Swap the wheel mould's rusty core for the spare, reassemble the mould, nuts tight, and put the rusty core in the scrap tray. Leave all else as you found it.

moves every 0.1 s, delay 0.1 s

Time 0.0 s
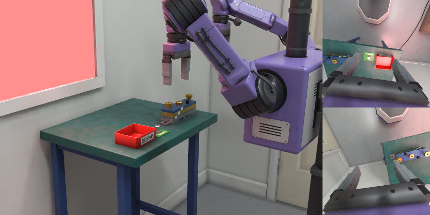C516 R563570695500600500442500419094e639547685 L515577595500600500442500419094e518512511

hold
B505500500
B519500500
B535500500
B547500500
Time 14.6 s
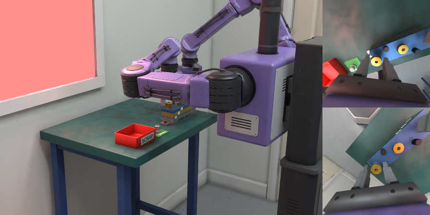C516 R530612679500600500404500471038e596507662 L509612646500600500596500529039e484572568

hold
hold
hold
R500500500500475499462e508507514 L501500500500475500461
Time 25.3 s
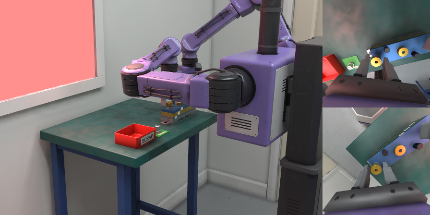C516 R531612679500600500406500466038e597508664 L509612646500600500594500534038e484571568

hold
hold
hold
hold
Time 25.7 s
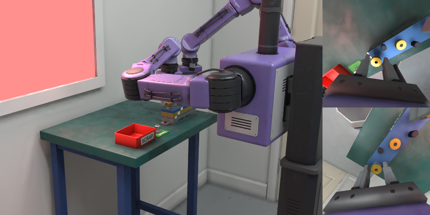C516 R531612679500600500403500476038e597507663 L509612646500600500597500524038e484573568

hold
hold
L500500499
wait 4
R500500500500476500462 L501500500500475500462
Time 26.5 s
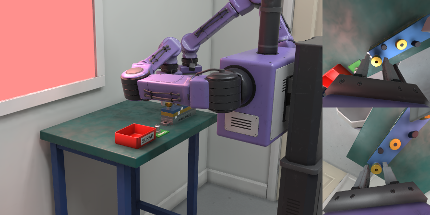C516 R531612679500600500403500476038e597508663 L509612646500600500597500524038e484572568

R500500500500451500500e514512525 L501500500500450500500e498483497
R500500500500429500500 L500500500500429500500
R500500500500421500500e521523539 L500500500500421500500e498473497
R500500500500419500500 L500500500500420500500
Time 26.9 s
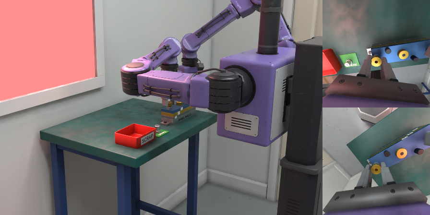C516 R531612679500600500435500424029e601512672 L509612646500600500565500576029e483566567

R500500500500419500500 L500500500500419500500e501471497
R500500500500419500500 L499500500500419500500e503471499
R500500500500419500500 L499500500500419501500
R500500500500419500500e513531528 L499500499500419501500e506471499
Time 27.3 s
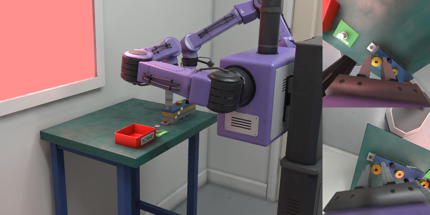C516 R531612679500600500519500402029e606521683 L509612646500600500481500598029e484556566

R500500500500419500500 L499500499500419501500
R500500500500419500500e510531523 L499500499500419500500e508472499
R500500500500420500500 L500500499500419500500
R500500500500420500500 L500500499500419500500e512471501
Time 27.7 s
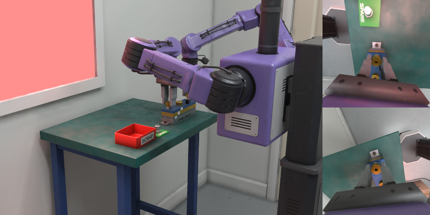C516 R531612679500600500589500454029e609530690 L509612646500600500412500547029e486547566

R500500499500420499500 L500500499499419500500
R500500499500419499500e504526513 L500500498499419500500e516472502
R500500499500419500500 L500500498499419500500
R500500499500419499500 L500500498499419500500e520472503
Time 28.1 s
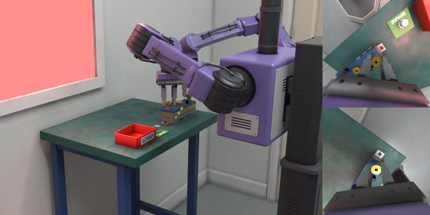C516 R531612679500600500592500540029e611538695 L509612646500600500408500460029e491537566

R500500499500419499500 L501500498499419500500
R501500500500419499500 L501500499499419500500e524474505
R501500500500423499500 L501500499500423500500
R501500500500444499500 L501500499500444500500
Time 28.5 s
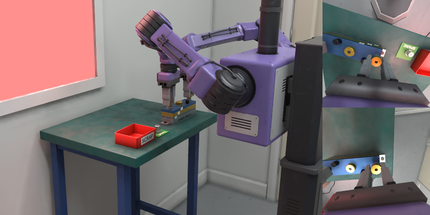C516 R531612679500600500527500596029e612545697 L509612646500600500474500404029e499528568

R501500500500468500500
hold
hold
hold
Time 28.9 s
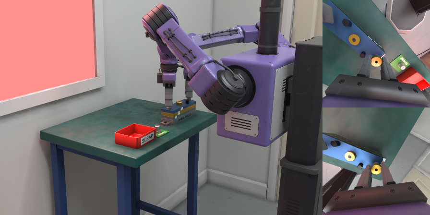C516 R531612679500600500499500600029e612546698 L509612646500600500501500400029e502525568

L501500499500500500500
hold
hold
hold
R501500500500525500510e499497499 L501500499499526500510e488510498
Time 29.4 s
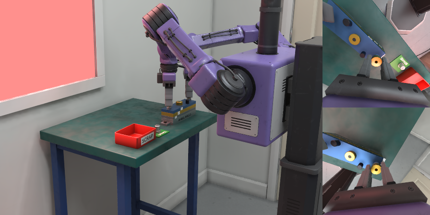C516 R531612679500600500499500600029e612546698 L509612646500600500502500400029e502525568

R501500500500550500509 L501500499499551500509
R500500499500572500500 L501500500500572500500e473526495
R499500499500579500500 L499500500500579500500
R499500499500581500500e496480491 L499500500500580500500e475530496
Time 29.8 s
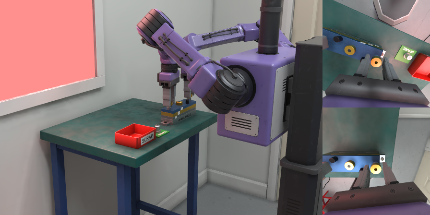C516 R531612679500600500557500582038e612542696 L509612646500600500442500418038e496532567

R500499500500581500500 L499500500500581500500
R501500500500581500500 L500500500500581500500e480531497
R500500500500581500500 L500500500500581500500
R500500500500581500500e494476486 L500500500500581500500e485531499
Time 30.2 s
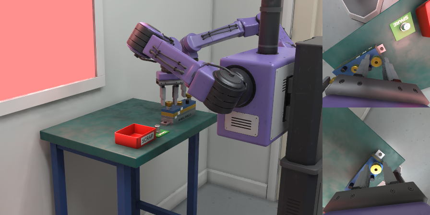C516 R531612679500600500600500506038e611535693 L509612646500600500400500494038e489541566

R500500500500581500500 L500500500500581500500
R500499500500581500500e493475483 L500500500500581500500e488533500
R500500500500581500500 L500500500500580500500
R500500500500581500500 L500501500500580500500e492533502
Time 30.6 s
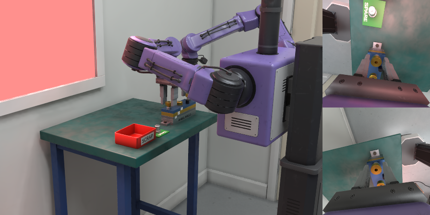C516 R531612679500600500567500426038e609527688 L509612646500600500433500574038e485551566

R500500500500581500500 L500500500500580500500
R500499500500581500500e487472473 L500501500500581500500e495531501
R500499500500581500500 L500500500500581500500
R500500500500581500500 L500500499500581500500e498533503
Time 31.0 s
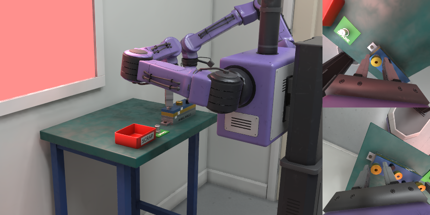C516 R531612679500600500484500401038e605517679 L509612646500600500516500599038e484560566

R500500500500581500500e482475466 L500500500500581500500
R500500500500580500500 L500501500500581500500
R500500500500576500500 L500501500501577500500
R500499501500556500500 L500500500501556500500
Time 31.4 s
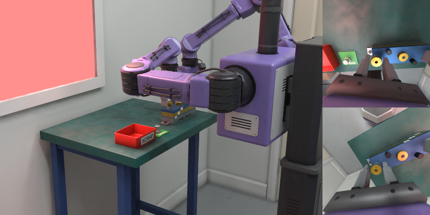C516 R531612679500600500413500450038e599510668 L509612646500600500587500550038e484570567

L500500500500532500500
hold
R500500500
L501500500500500500500
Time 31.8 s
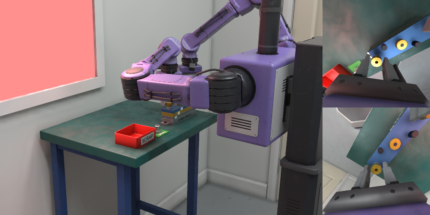C516 R531612679500600500403500476038e597508663 L509612646500600500597500523038e484572568

hold
hold
hold
R500500500500475500462e508506515 L500500500500475500462e499494499
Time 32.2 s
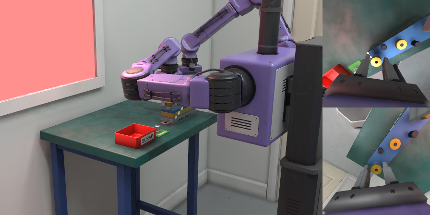C516 R531612679500600500403500476038e597508663 L509612646500600500597500524038e484572567

R500500500500450500500 L500500500500450500500
R500500499500429500500e520519537 L500499500500429500500e498476497
R500500499500421500500 L500499500500421500500
R500500499500420500500 L500499500500419500500e500473498
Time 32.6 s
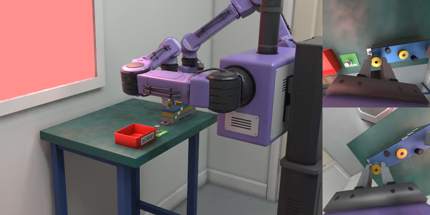C516 R531612679500600500435501424028e601512672 L509612646500600500565500576028e483566567

R500500499500419500500 L500499500500419500500
R500500500500419500500e517530533 L499499500500419500500e503472498
R500500500500419500500 L499499500500419500500
R500500500500419500500 L499499500500419500500e506470499
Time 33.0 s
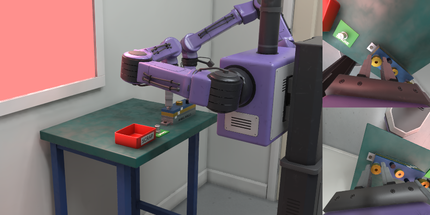C516 R531612679500600500519500402028e606521683 L509612646500600500481500598028e484557566

R500500500500419500500 L499499499500419500500
R500500500500419500500e510531522 L499499499500419500500e509471500
R500500500500419499500 L499499499500419500500
R500500500500419499500 L500499499499419500500e512472501
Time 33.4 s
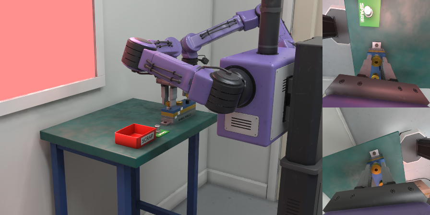C516 R531612679500600500589500453028e609531690 L509612646500600501412500547028e486547566

R500500500500419499500 L500499499499419500500
R500500500500419499500e505526514 L500499499499419500500e515471502
R500500500500419499500 L500499499500419500500
R500500500500419499500 L500499499500419500500e519472502
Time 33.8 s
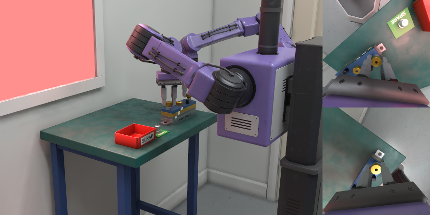C516 R531612679500600500592500540028e611539695 L509612646500600500408500460028e491537566

R500500500500419500500 L500499499500419500500
R500500500500419500500 L501499499500419500500e524474504
R500500500500423500500 L501499499500423500500
R500500500500444500500 L501499499500444500500
